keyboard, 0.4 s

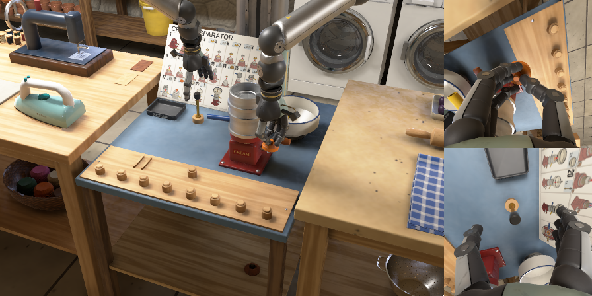R -99 864 1621, 6 99 13, 45 -14 88, 126, tips 0 -74 145, 23 72 147, 0 73 146, -23 72 147. L 137 822 1206, 4 100 3, -75 5 -66, 9, tips 0 12 144, 23 -2 145, 0 -15 147, -23 -2 145. Base. Camera 1010, 0 58 82, 100 1 0

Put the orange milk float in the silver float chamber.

L> a17 r83 w45 x9
